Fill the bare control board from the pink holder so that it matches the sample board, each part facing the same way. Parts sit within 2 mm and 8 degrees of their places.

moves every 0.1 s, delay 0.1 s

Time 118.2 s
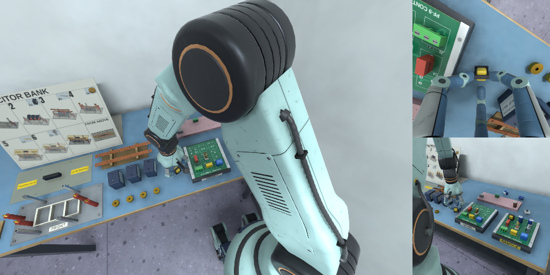C558 R468665321500600500403500474028t500477646i520513647m483510646e507529293

R501496501
R503489503500502500500
R508480509500506500500
R515471518499512500500
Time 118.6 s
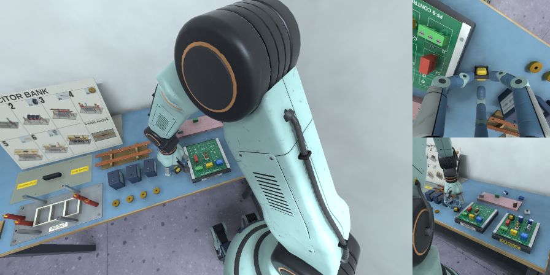C558 R469662321500600500403500475028t500477646i520513647m483510646e509528292

R523470528499518500500
R531477537500524500500
R531489537500525499500
R524504528499519499500
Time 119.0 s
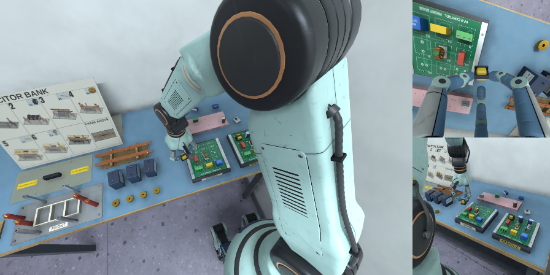C558 R479651333500600499400500501028t500477646i520513647m483510646e519523292

R515511518500512499500
R506512507
R501508502501502500500
R500505500
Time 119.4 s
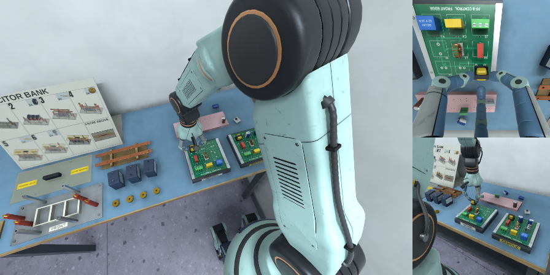C558 R486654341500600499402501521028t500477646i520513647m483510646e520525297

hold
Rt500502499i498495498
hold
hold
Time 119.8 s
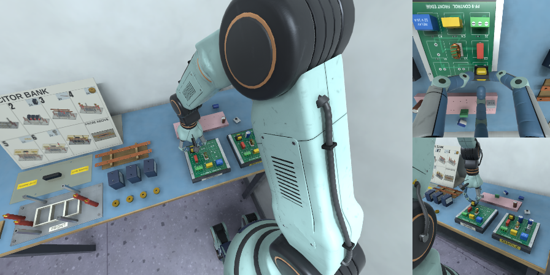C558 R486655341500600499402500522028t500477646i520512647m483510646e520525297

R501501501499499499500
R501502502499498499500
R501503502
R500502501
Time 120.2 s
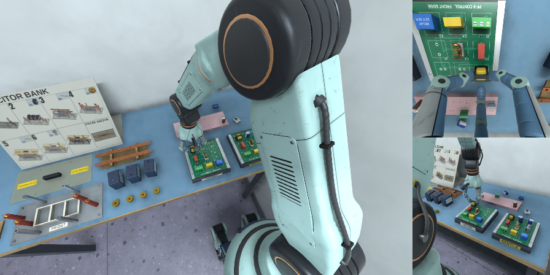C558 R486656341501600498402501520028t500476647i520511646m483510646e519526298

R500502500
R500502500
R500503500
hold
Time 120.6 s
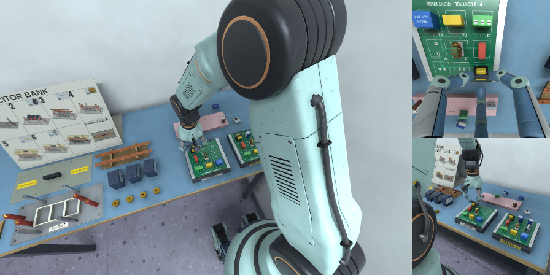C558 R486657341501600498402501520028t500476647i520511646m483510646e519527298

R500502500
hold
hold
R500501500
